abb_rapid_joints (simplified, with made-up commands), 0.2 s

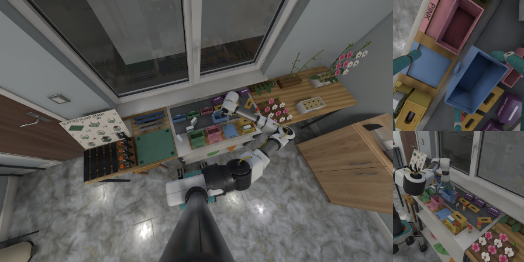R joints 49 67 -60 119 74 -89 44, 478 -346 913, 0 3 -100, 100 6 0, 143, tips 0 -84 199, 66 36 199, -66 37 199. Torso joints 430. Base. Camera 37 -23 1929, 35 -8 -93, -22 -97 0
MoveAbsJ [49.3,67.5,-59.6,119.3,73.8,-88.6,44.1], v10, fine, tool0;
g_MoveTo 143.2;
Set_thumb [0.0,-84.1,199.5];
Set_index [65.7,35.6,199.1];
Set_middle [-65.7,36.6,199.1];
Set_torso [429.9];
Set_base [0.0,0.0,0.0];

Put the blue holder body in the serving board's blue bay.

MoveAbsJ [45.2,79.3,-58.7,124.5,77.3,-82.1,39.9], v300, fine, tool0;
g_MoveTo 127.9;
Set_index [44.3,31.6,200.8];
Set_middle [-43.5,33.1,200.8];
Set_base [0.0,-0.1,0.0];
